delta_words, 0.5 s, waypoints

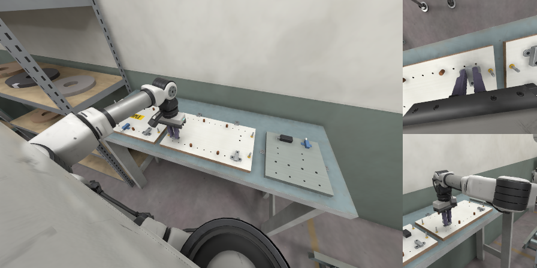R -122 446 430, 1 100 0, -94 0 34, 15. Base. Head 28 46. Camera 494, 0 72 70, 100 0 0

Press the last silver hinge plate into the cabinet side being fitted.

R left 1 down 13 tipaway 0 close 15 B500500500
